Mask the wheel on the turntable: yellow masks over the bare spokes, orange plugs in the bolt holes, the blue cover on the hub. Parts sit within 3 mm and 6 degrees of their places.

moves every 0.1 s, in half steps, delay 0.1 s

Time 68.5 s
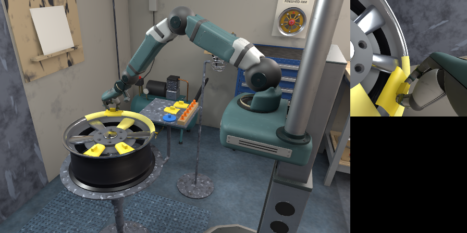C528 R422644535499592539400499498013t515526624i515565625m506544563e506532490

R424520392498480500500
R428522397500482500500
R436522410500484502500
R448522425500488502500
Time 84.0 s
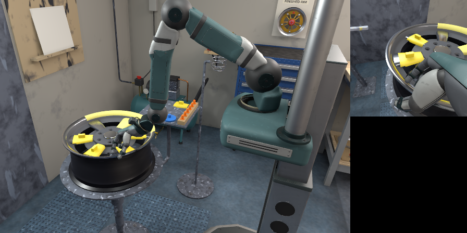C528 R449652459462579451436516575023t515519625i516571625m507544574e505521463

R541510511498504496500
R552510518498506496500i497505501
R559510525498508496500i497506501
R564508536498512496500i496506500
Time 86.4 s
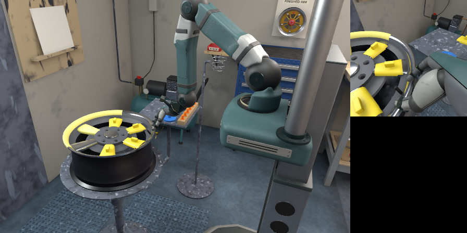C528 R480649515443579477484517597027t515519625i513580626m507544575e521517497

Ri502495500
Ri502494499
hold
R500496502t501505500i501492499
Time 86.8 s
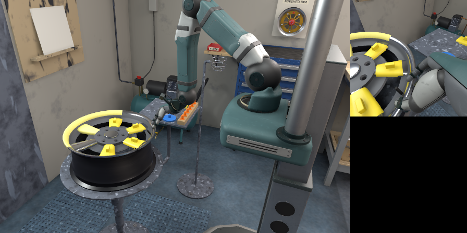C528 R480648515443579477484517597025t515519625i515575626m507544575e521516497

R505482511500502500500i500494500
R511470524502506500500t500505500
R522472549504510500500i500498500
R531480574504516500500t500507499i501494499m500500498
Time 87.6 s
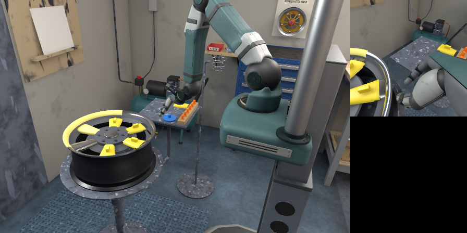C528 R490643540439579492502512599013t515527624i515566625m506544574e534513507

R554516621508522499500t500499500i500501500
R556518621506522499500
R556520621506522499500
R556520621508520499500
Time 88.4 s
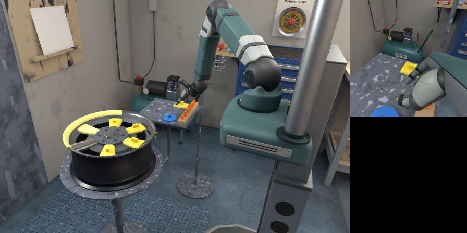C528 R511651591441579516530503595015t515526624i515568625m506544574e549528528

R548516602504512498500
R540512585502510498500
R533508564502508498500
R525504545502506500500
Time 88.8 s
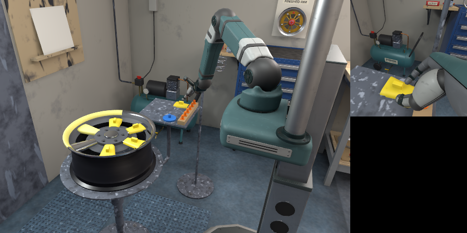C528 R520653611443579522538501593015t515526624i515568625m506544574e554536533

R513502524
hold
R502500502
hold
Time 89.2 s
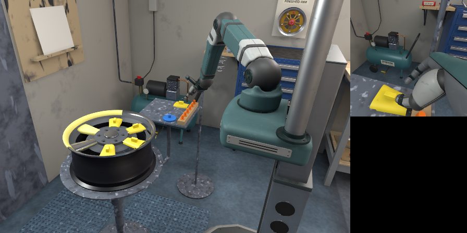C528 R522654615443579524539500592015t515526624i515568625m506544574e555538534

R500502502
R490516503500498500500
R479530508500496500500
R473538511500496500500
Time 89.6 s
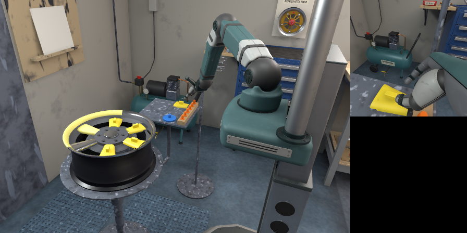C528 R520657616443579523538500592015t515526624i515568625m506544574e554541535

R470540513500496500500
R475536509500496500500
R479530508
R489516505
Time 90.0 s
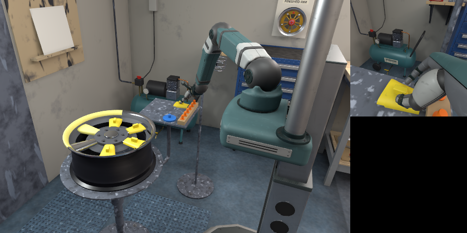C528 R515665619443579522536500593015t515526624i515568625m506544574e551550536

hold
hold
hold
Rt500505500i500496500
hold
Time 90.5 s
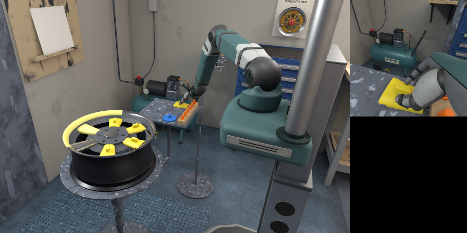C528 R514665619443579522536500593014t515526624i515567625m506544574e551550536

Rt500505500i500495500
Rt500504500i500495500
Rt499504500i500495500
Rt500504500i501495500
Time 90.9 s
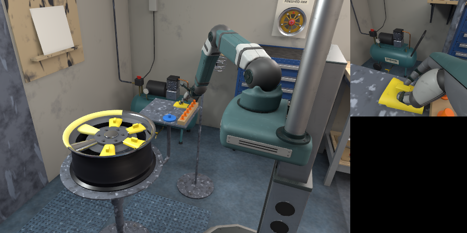C528 R514665619443579522536500593005t515532624i515561625m506544574e551550536

Rt500504500i501495500
Rt500501500i500498500
Rt500505498i500495498m500500499
Rt501510496i501491496m501500497
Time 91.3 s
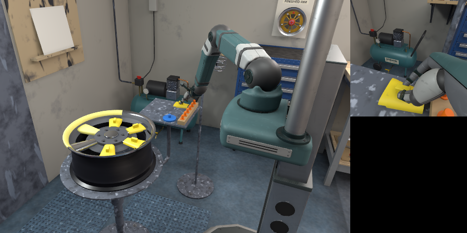C528 R514665619443579522536500593003t515534625i516559626m506544574e551550536

R498498498t501513495i502488495
R495480493500498500500m500500497
R486462484500496500500m500500497
R468452464500492500500t501511497m500500497
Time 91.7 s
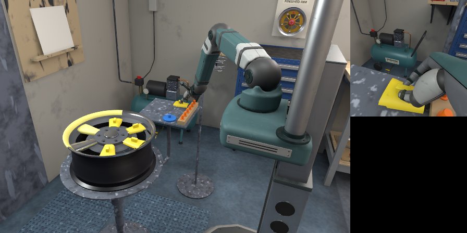C528 R512660616442579521534500594001t515535624i516558625m506544570e550546535

R449450442500488500500m500500497
R431452421500484500500
R420456410500482500500t502512496m500500497
R413460403500480500500
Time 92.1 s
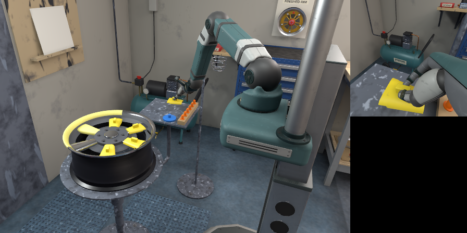C528 R500651602441579515525500597001t515535624i516558625m506544568e544534528

R411466401500478500500
R409470399500476500500m500500497
R407474398498476500500
R405476398498476500500
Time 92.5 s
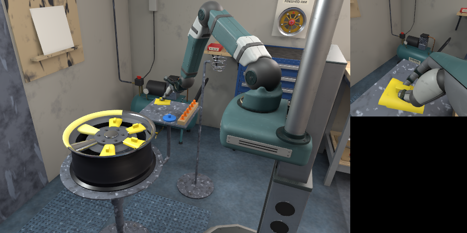C528 R482645581439579505508500600001t515535624i516558625m507544564e535525519

R406478396500476500500
R408482394500474500500
R408486394500474500500
R406488396500474500500
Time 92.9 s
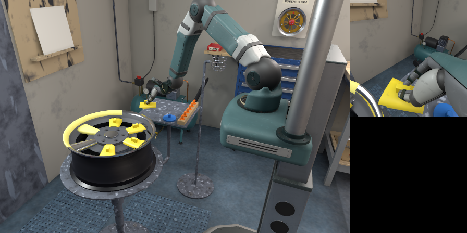C528 R463641559439579494490500599001t515535624i516558625m507544564e526521508

R406492396498474500500
R408496394498474500500
R408498394500474502500
R408502394500476502500
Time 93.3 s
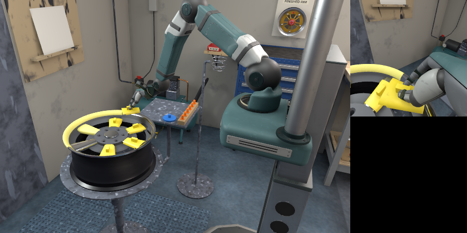C528 R444640537442579483471500596001t515535624i516558625m507544564e518521498

R408506394500476500500
R408510396500476500500
R412516397500476500500
R412522397500478502500
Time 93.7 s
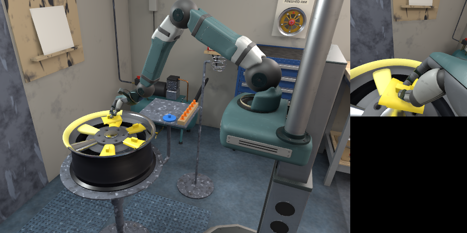C528 R423643513446579472453500588001t515535624i516558625m507544564e509526488

R415528401500480502500
R426532415500482500500
R440534430500486500500
R456530448500490500500
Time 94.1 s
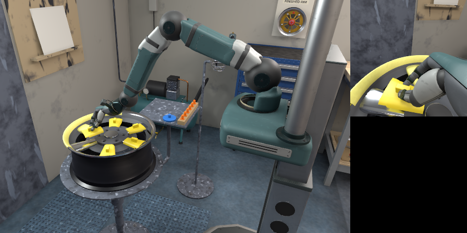C528 R410648497450579466443500582001t515535624i516558625m507544564e501535479

R470522462500494500500
R484512480500496502500
hold
hold
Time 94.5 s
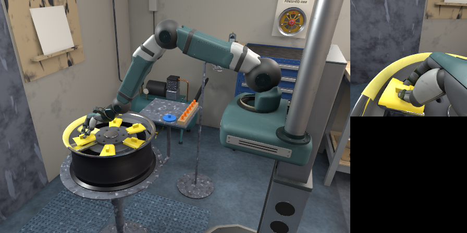C528 R406652492451579464441500580001t515535624i516558625m507544564e499539477

hold
hold
R500514502
R500530504500500498500
R500536502
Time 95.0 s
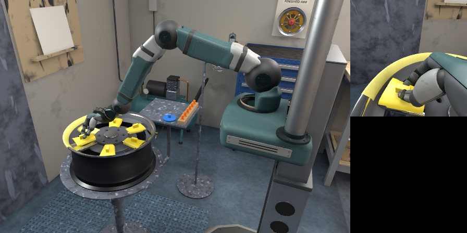C528 R406654492451579464441500581001t515535624i516558625m507544564e498542477

R500528502
R502516500
hold
hold
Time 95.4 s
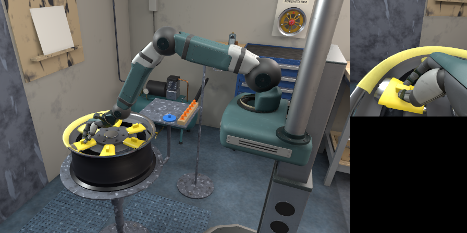C528 R406659493451580464441500580001t515535624i516558625m507544564e497545478

R500500500t501509497i502491497m500501499
Rt500503499i500497499m500500499
Rt500499500i500501500m500499500
Rt500497500i499503500m500499501
Rt500495500i500505500
Rt500493500i499507500m500500502
Rm500499507
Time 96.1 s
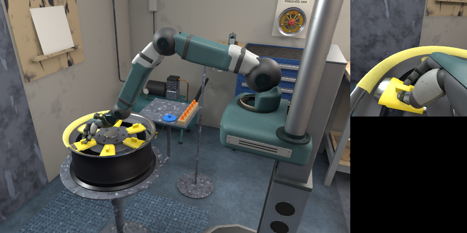C528 R406659493451580464441500580009t515530624i516563625m507544564e497545478

hold
R502496500m500500504
R507480505500502500500m500500502
R516462514500504500500m500500502
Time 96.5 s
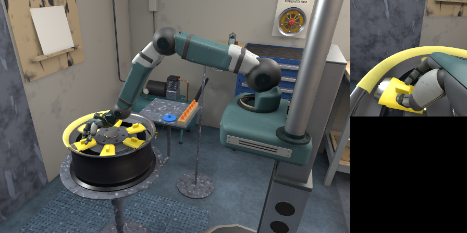C528 R406657493451580464441500581013t515527624i515567625m507543570e498544478

R536456533500508500500
R561462550498512502500m499500502
R583472566498516502500m499500502
R595480578500520502500
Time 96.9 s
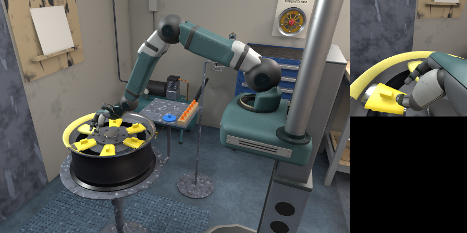C528 R421649505447579469450500586013t515526624i515567625m506543573e503533483

R599486584500522502500m500501502
R600490586500524502500
R602494587498524502500
R602496587500524500500
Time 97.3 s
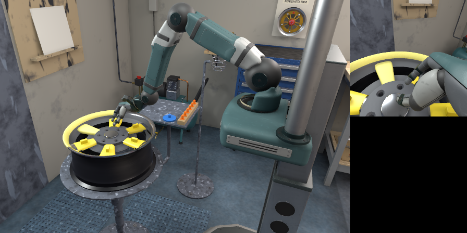C528 R439647521441577477463500593014t515526624i515567625m506543574e511526492

R602498587500526502500
R604500587500528502500
R604500587500528502500
R604502589500528500500
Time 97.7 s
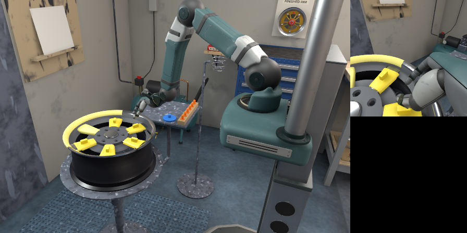C528 R460646539437576488482500598014t515526624i515567625m506543574e520523503

R602502589500528502500
R602504587500528502500
R604504587500528502500
R604506587500530502500
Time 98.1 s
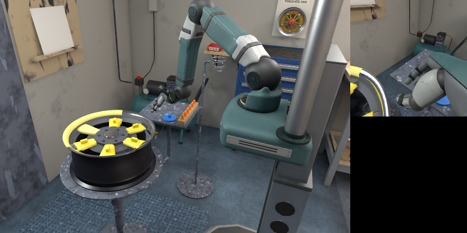C528 R484647560434575503505500600014t515526624i515567625m506543574e530523513

R604506587502528502500
R604506589502528500500
R604506589500528500500
R606506587500528502500
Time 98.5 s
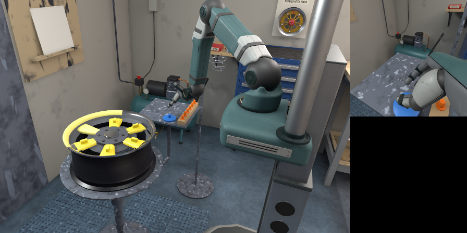C528 R506648578436575517526501597014t515526624i515567625m506543574e542525522

R607506585502528502500
R605508585502526500500
R602508587500524500500
R599508582500524500500
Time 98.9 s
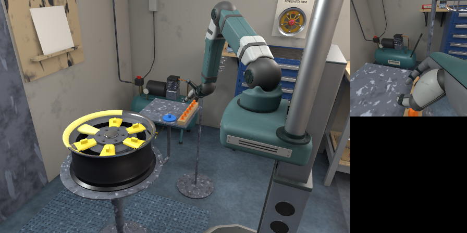C528 R524650594439574528541500591014t515526624i515567625m506543574e554528529

R590508573502520500500
R577506562502516500500
R559506545500512500500
R542504533500510500500
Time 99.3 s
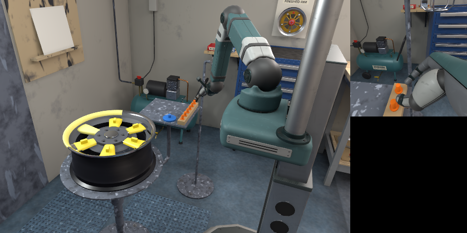C528 R540651608442574535552500585014t515526624i515567625m506543574e563532533

R524502517
R509500505
hold
hold
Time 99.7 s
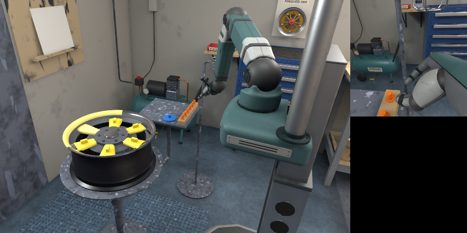C528 R543651610443574536554500584014t515526624i515567625m506543574e564533534

R489514507500498500500
R476530515500496500500
R469538521500496500500
R467540520500496500500
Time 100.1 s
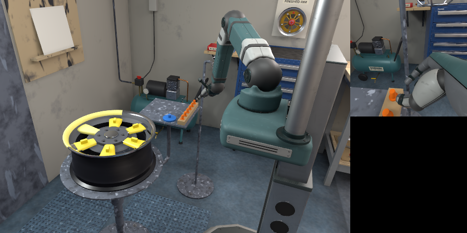C528 R539656613442574535552500585014t515526624i515567625m506543574e562538536

R472534517500496500500
R478526514500496500500
R487516507
hold
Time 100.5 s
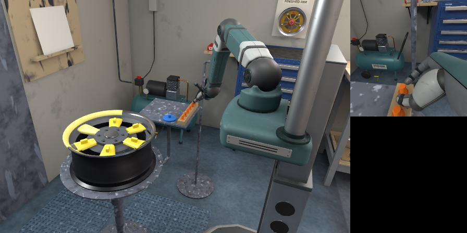C528 R534662615441574533550500587014t515526624i515567625m506543574e560545537

hold
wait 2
Rt500504500i500496500
hold
Ri500496500
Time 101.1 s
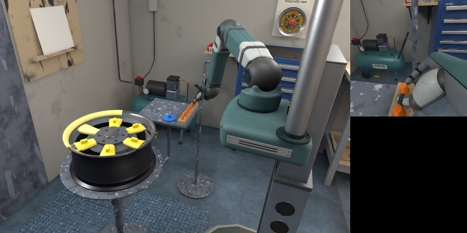C528 R534662615441574534550500587010t515529624i515565625m506543574e560545537

Rt500503500i501495500
hold
Rt500503500i501495500
Rt500503500i500495500
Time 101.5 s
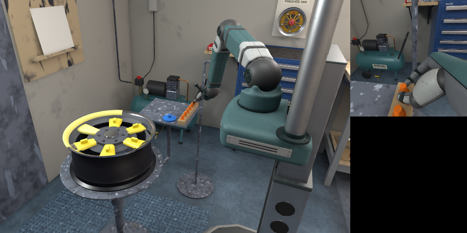C528 R534662615441574534550500587004t515532624i516560626m506544574e560545537

Ri500495500
Rt500499500i500499499
R500500500t500504499i501494498m500500499
Rt501509497i502490496m500500497
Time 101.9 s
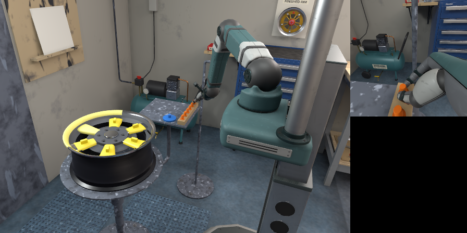C528 R534662615441574534550500587004t515532624i516558625m506544574e560545537

Rt501513496i502488496
R500496500m500500497
R500478500i502488496m500500497
R497456496m500500497
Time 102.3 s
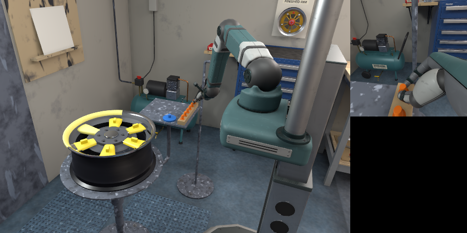C528 R534661615441574534550500587002t515533624i516557625m506544571e560543537

R480438482500496500500m500500497
R458432463500492500500
R435442440500486500500m500500497
R415454421500480500500
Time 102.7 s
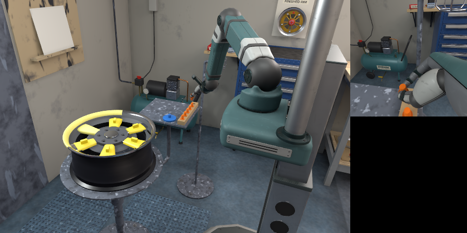C528 R526648608439574530545500589002t515533624i517557625m506544567e557531531

R404466412500478500500
R398474409500476500500m500500497
R396482409500476500500
R396486409500474500500
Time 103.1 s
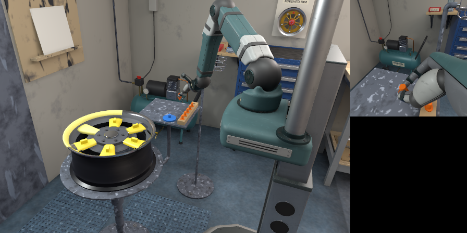C528 R506642589435574520530500596002t515533624i517557625m506544564e547523523

R394490407500474500500m500501498
R395492405500474502500
R397496405500474502500
R396500407500472500500
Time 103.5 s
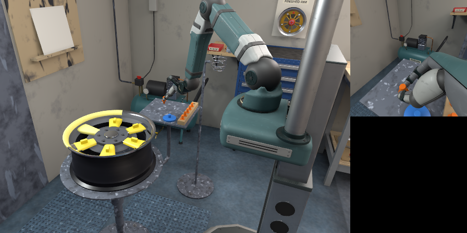C528 R485640569433573508511500599003t515533624i517557625m506545562e535520515

R396502407500472500500
R397502405498472500500
R397504405498472500500
R397508405500474502500
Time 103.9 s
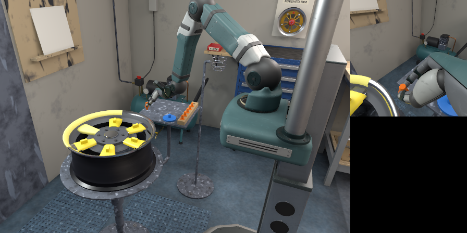C528 R464641550433574494491500600003t515533624i517557625m506545562e524520506

R397512405500474502500
R398514407500474500500
R398516407500474500500
R402518410500476500500t502512496i501489496
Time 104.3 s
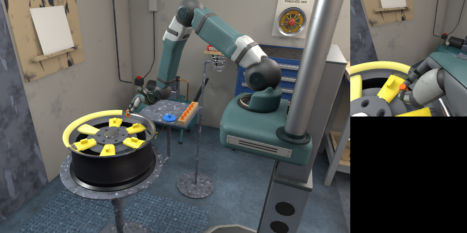C528 R443644530435574481472500596003t515533624i517557625m506545562e514525496

R413520421500480500500
R429520433500484502500
R448518449500488502500
R462512463500492500500
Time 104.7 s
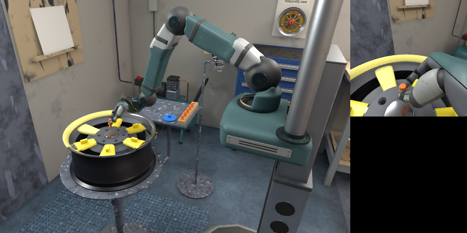C528 R427648516438574473460500592002t516534624i516557625m506545562e506531489

R480506482
hold
R500500498500500500500
hold
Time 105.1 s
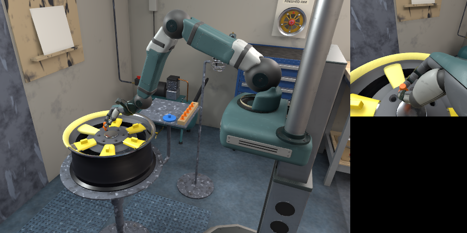C528 R425649513438574472458500591002t516534624i516557625m506545562e505532488

R498500500
R485504494500498500500
R471508489500494498500
R465516488502494498500
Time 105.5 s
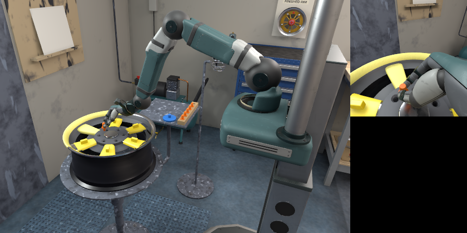C528 R421650511440574471456500590002t516534624i516557625m506545562e504534487

R469522488502494498500
R483528492
R494528497
R500528500
